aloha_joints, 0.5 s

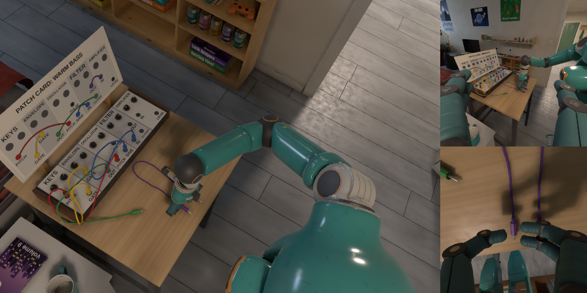R joints 42 49 -35 121 61 -107 169, 367 -207 34, 0 0 -100, -31 -95 0, 18, tips 0 -18 130, 12 17 130, -12 17 131. L joints 16 37 34 132 -62 78 -120, 326 207 350, 28 -96 -7, -96 -28 -2, 126, tips 0 75 145, 12 -74 147, -12 -74 147. Torso joints 474. Base. Camera 286 175 1071, 3 -51 -86, -93 -33 15
[0.286, 0.649, 0.597, 2.308, -1.081, 1.367, -2.099, 1.00, 0.000, 0.075, 0.145, 0.012, -0.074, 0.147, -0.012, -0.074, 0.147, 0.725, 0.849, -0.613, 2.112, 1.060, -1.870, 2.950, 0.14, 0.000, -0.018, 0.130, 0.012, 0.017, 0.130, -0.012, 0.017, 0.131, 0.474, 0.000, 0.000, 0.000]

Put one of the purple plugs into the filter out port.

[0.285, 0.649, 0.597, 2.307, -1.081, 1.367, -2.099, 1.00, 0.000, 0.075, 0.145, 0.012, -0.074, 0.147, -0.012, -0.074, 0.147, 0.690, 0.835, -0.648, 2.042, 0.993, -1.798, 2.891, 0.15, 0.000, -0.019, 0.129, 0.012, 0.018, 0.130, -0.012, 0.017, 0.131, 0.474, 0.000, 0.000, 0.000]
